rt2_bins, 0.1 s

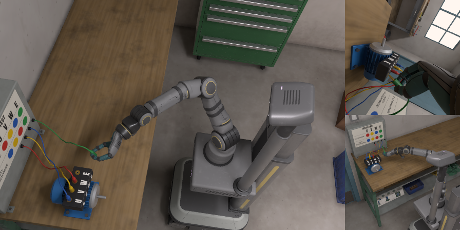R 569 252 187, 90 21 -38, -19 98 8, 8, tips 13 28 104, 20 48 105, 5 48 105. Base. Camera 318 751 1285, -1 -55 -84, -99 -12 9

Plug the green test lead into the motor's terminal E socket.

0 136 140 130 130 110 131 255 128 128 128 128 128 128 128 128 128 128 128 128
